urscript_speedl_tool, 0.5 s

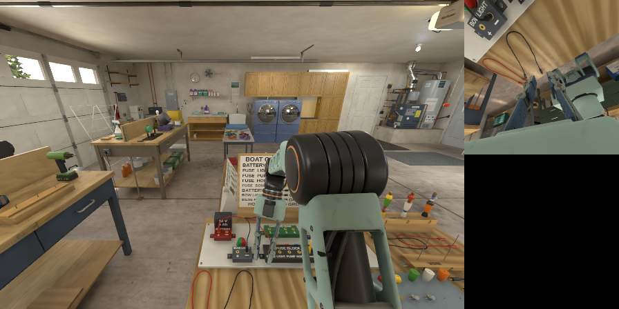R 101 487 394, -17 89 -43, 92 -1 -38, 30. Base. Camera 682, 0 34 94, 100 0 0

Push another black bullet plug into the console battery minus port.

speedl(in_tool([-0.079, -0.147, 0.162, 0.10, -0.52, 0.14]), a=5)
rq_move(200)
set_base([0.000, 0.000, 0.000])
